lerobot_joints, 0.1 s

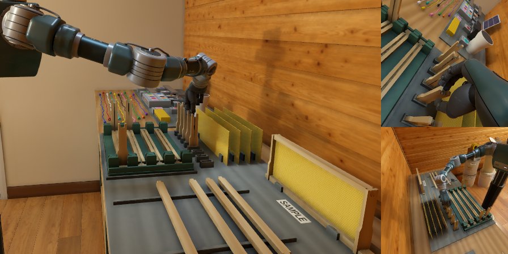R joints 70 31 -72 64 100 -63 -51, 648 -72 1014, 0 0 -100, 26 97 0, 22, tips 15 28 124, 24 65 125, 7 64 126, -10 40 66, -21 39 59. Torso joints 821. Base. Camera -58 -1281 1323, 49 84 -25, 87 -50 3
{"j1.pos": 70.1, "j2.pos": 30.6, "j3.pos": -72.3, "j4.pos": 63.8, "j5.pos": 99.6, "j6.pos": -63.2, "j7.pos": -51.5, "grip.pos": 23, "thumb_x.pos": 15.3, "thumb_y.pos": 27.6, "thumb_z.pos": 124.3, "index_x.pos": 24.2, "index_y.pos": 65.4, "index_z.pos": 125.3, "middle_x.pos": 6.6, "middle_y.pos": 64.3, "middle_z.pos": 125.6, "ring_x.pos": -9.7, "ring_y.pos": 40.2, "ring_z.pos": 65.7, "little_x.pos": -21.5, "little_y.pos": 38.9, "little_z.pos": 59.4, "t1.pos": 820.8, "forward.pos": 0.0, "left.pos": 0.0, "turn_left.pos": 0.0}

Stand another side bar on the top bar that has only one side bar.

{"j1.pos": 69.2, "j2.pos": 30.2, "j3.pos": -72.3, "j4.pos": 63.0, "j5.pos": 99.4, "j6.pos": -62.4, "j7.pos": -52.3, "grip.pos": 14, "thumb_x.pos": 15.3, "thumb_y.pos": 31.7, "thumb_z.pos": 124.3, "index_x.pos": 24.2, "index_y.pos": 60.4, "index_z.pos": 125.3, "middle_x.pos": 6.6, "middle_y.pos": 58.2, "middle_z.pos": 125.6, "ring_x.pos": -9.7, "ring_y.pos": 40.3, "ring_z.pos": 65.0, "little_x.pos": -21.3, "little_y.pos": 38.9, "little_z.pos": 59.5, "t1.pos": 820.8, "forward.pos": 0.0, "left.pos": 0.0, "turn_left.pos": 0.0}
